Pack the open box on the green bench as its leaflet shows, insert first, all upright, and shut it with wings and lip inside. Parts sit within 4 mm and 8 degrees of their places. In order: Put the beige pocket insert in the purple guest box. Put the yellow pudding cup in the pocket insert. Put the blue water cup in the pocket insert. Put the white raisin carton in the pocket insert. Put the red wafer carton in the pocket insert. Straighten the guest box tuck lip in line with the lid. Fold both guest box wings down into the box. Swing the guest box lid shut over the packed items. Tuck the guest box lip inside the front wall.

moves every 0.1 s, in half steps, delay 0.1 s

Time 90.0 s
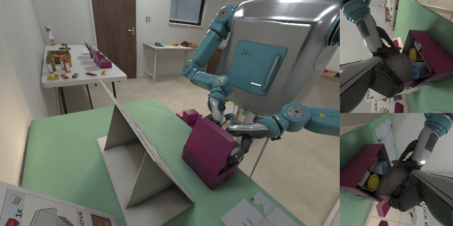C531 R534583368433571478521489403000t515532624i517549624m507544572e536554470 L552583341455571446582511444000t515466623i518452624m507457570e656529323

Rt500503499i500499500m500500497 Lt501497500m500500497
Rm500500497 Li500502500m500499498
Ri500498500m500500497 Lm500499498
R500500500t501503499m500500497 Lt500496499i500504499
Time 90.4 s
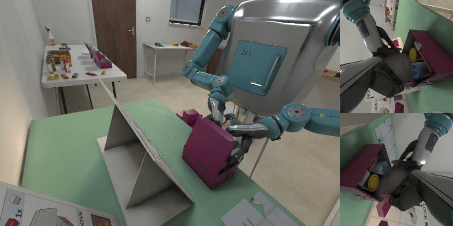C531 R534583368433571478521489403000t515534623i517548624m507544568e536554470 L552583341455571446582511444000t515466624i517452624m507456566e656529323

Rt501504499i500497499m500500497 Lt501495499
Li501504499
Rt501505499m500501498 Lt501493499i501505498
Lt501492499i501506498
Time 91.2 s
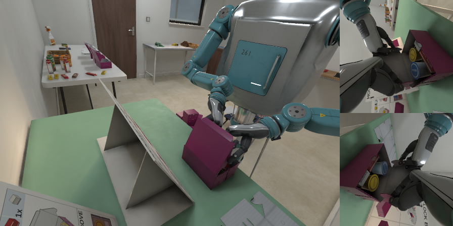C531 R534583368433571478521489403000t515534623i517547624m507545563e536554470 L552583341455571446582511444000t514465624i517453624m507456564e656529323

Li501507497m500499499
hold
R502504502497502507500 L498504502495500507500
R503508506492502514500t501505499 L499508506490500514500
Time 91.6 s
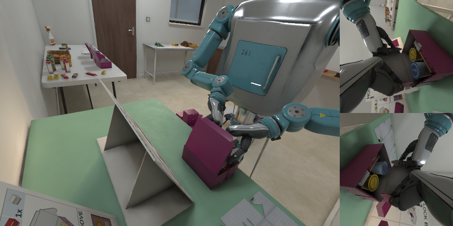C531 R534583368433571478521489403000t515534623i518547624m507545563e536554470 L552583341455571446582511444000t514465624i517453624m507455563e656529323

R508514509486500521500 L504514509486500521500
R510516508480500526500 L510516508483500528500e532540541
R512518508481498530500i500496499 L514518510481502528500
R512520508483498530500 L514520508479502528500
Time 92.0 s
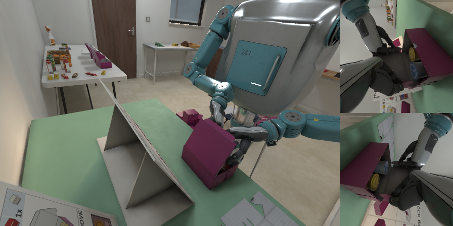C531 R535585369423558472522483404000t515534623i518547624m507545563e541557473 L553584342445558440581517443000t514465624i517453624m507455563e661535329

R510520510485496529500t501506499 L512520508478504526500
R510520508487492529500 L511520506478506522500
R507520507489490530500t501508499i501494498 L511520504475508521500
R508522509490490532500t501508498 L511520506473510521500
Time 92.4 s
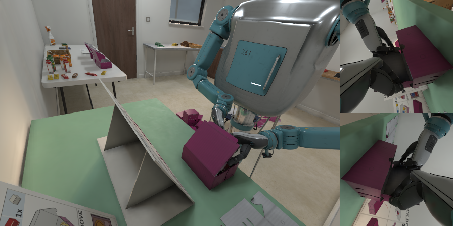C531 R537588370414537464530478407000t515534624i517547624m507545563e545559477 L555588343434537434575523438000t514465624i517453624m507455563e667543339

R505518507493492528500 L509518506477510517500
R503512504495494519500t501507498i501495498 L505512505482508512500t502494498i501504498
R502506502496496511500t500503499i500498499 L500506502i501505498m500501501
R502502500499498504500t500499500i500501500 L500502502496502503500
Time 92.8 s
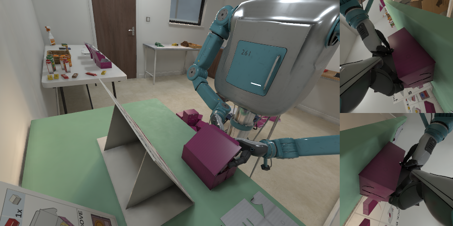C531 R538591372411517457539480410000t515534624i518546624m507545563e546559477 L557591344426517435568520429000t515465624i517453624m507455563e666545341

R500500500i499502501 Lt501495499i501504499m500501502
R500500500t500499500i499504502 Lt500496499i500503499m500500502
Rt500499500 Lm500500502
Rt501496499i499507501m500500501 Lm500500502
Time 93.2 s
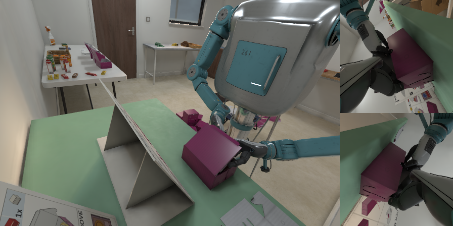C531 R538591372411515456541480411000t514531625i517547624m507545563e546559477 L557591344426515435567520428000t515465624i517452625m507456565e665545340

Rt501492499i498515501m500499505 Lt501495499
Rt501492500m500498507
Rt501495500m500500504
Rt500501500m500500502
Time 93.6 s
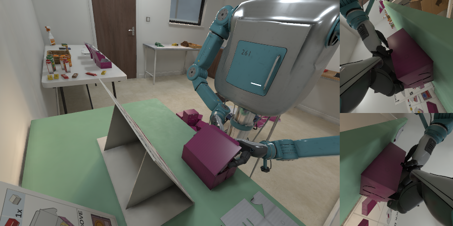C531 R538591372411515456541480411012t515524624i516560625m507543568e546559477 L557591344426515435567520428000t515466625i517453624m507456567e665545340

Rt500504500m500500502
Rt500506500
Rt500505500m500500502
Rt500504500m499500502
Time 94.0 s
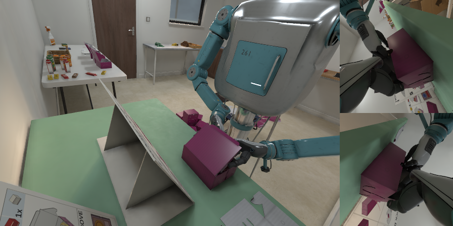C531 R538591372411515456541480411012t516526624i515563626m507543571e546559477 L557591344426515435567520428000t515466625i517453624m507456567e665545340

R500500502m499500502
R504500509502498502500m500500502
R508498521505496503500t499502500m500500502e489496516
R524496528509494504500
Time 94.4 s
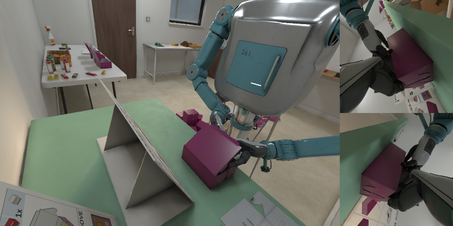C531 R539591372411515456541481411009t516530624i515563626m506543573e545559478 L557591344426515435567520428000t515466625i517453624m507456567e665545340

R538494532511492506500
R539494534509492502500t500499500
R529492533503492493500t500498500i500502500
R518488541495496474500t500492500i500508500
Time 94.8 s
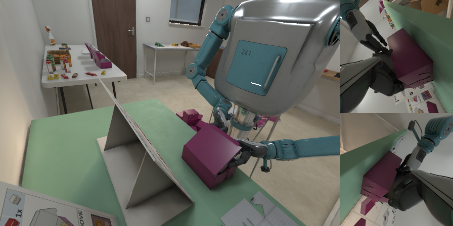C531 R545590379413516452546488412007t515531624i515563626m506543574e544559484 L557591344426515435567520428000t515466625i517453624m507456567e665545340

R509482551490500455500t500487500i500513500
R495480548487502443500t501484500i500516500
R478482537489502439500t501484500i500516500e464476549
R461484519491502439500t500489500e454470537
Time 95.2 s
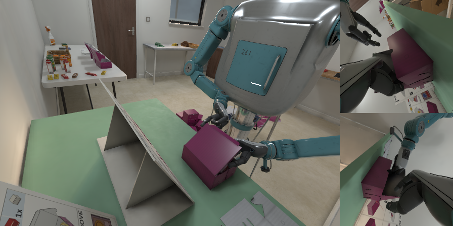C531 R548587389422537449541470414026t515518624i515576626m506543574e541557496 L557591344426515435567520428000t515466625i517453624m507456567e665545340

R450484505491500441500
R442486496493500440500
R437486489495500438500
R436484483497502438500
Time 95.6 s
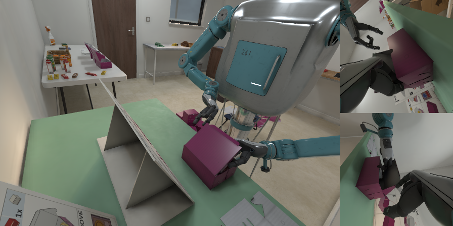C531 R539585391445565447522450416042t515508624i515586626m506543574e532550503 L557591344426515435567520428000t515466625i517453624m507456567e665545340

R441486480499506439500
R449488475501508439500
R454488470503510438500e452464472
R461488465507514440500e452464460
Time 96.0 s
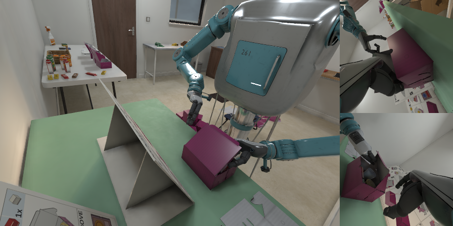C531 R528583386478582447494444417042t515508624i515586626m506543574e522543502 L557591344426515435567520428000t515466625i517453624m507456567e665545340

R470488461509518441500e459468453
R479488455514522443500
R487488450516524446500
R498488443521526449500
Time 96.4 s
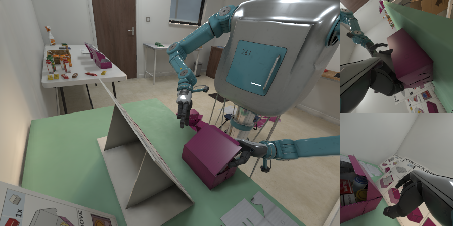C531 R522580378510588453461460417042t515508624i515586626m506543574e513536491 L557591344426515435567520428000t515466625i517453624m507456567e665545340

R507488440525528451500
R514490434528530454500
R522490431531532458500e507482395
R526496432535532461500
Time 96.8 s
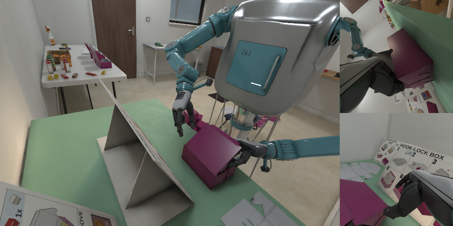C531 R524578366534587464435494424042t515508624i515586626m506543574e510532474 L557591344426515435567520428000t515466625i517453624m507456567e665545341

R529504440536530463500
R527518456531524468500
R520530476522518474500
R515534493515512481500
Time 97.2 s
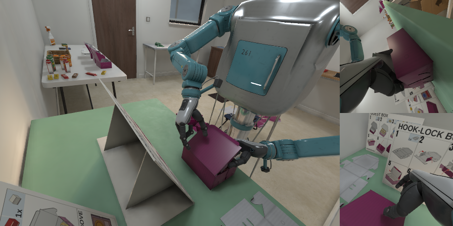C531 R530579353551582476424531443042t515508624i515586626m506543574e515529452 L557591344426515435567520428000t515466625i517453624m507456567e665545341

R511532502510506488500
R507526505505504493500
R503520504503502495500 Lt501495499i500501500m500500501
R500510502 Lt500498500
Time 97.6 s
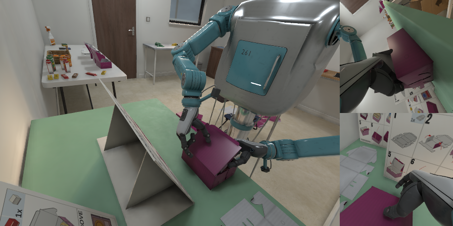C531 R533586353559578479425544451042t515508624i515586626m506543574e519531449 L557591344426515435567520428000t515466625i517453624m507456567e665545341

Lt500501500i500499500m500500499
Lt500502500m500500499
Lt500502500i500499501
Lt500502500i499498501
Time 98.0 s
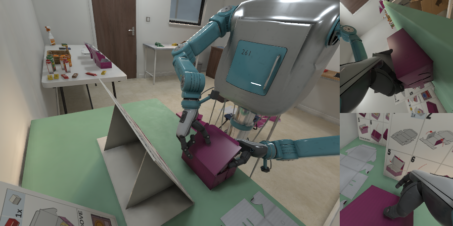C531 R533587353560578480425545451042t515508624i515586626m506543574e519531448 L557591344426515435567520428000t514467625i517452624m507456567e665544341

Lt501505500i499495501m500500501
Lt501509499i498486500m500500504
Lt501508499m500501505
Lt501503499m500500505
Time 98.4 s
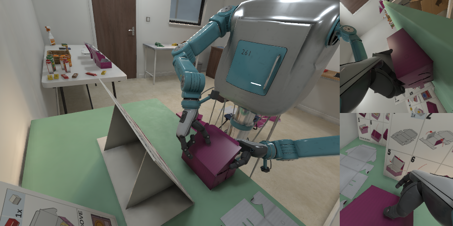C531 R533587353560578480425545451042t515508624i515586626m506543574e519531448 L557591344426515435567520428006t515473625i516447626m507456568e665545341

Lt500498500m500500502
Lt500495500m500500502
Lt500494500
hold
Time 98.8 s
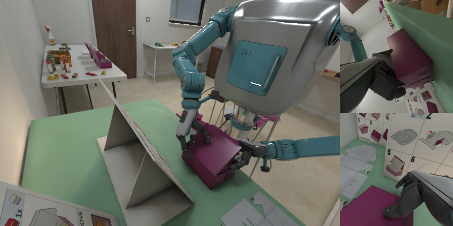C531 R533587353560578480425545451042t515508624i515586626m506543574e519531448 L557591344426515435567520428013t515474624i515437625m507456573e665545341

hold
Lt500498500
hold
Lt500498500
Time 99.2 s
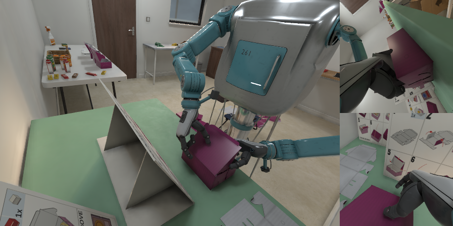C531 R533587353560578480425545451042t515508624i515586626m506543574e519531448 L557591344426515435567520428009t515471624i515437625m507456574e665545341

Rt500499500
Lt499498500
hold
hold
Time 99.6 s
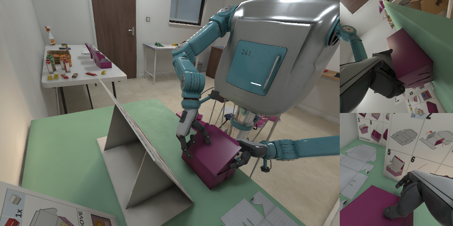C531 R533587353560578480425545451043t515507624i515586626m506543574e519531448 L557591344426515435567520428008t515470624i515437625m507456574e665545341

L512500500498504498500t500498500
L529498501495508495500
L543496514491512494500
R502500502 L553494531486514492500t500501500
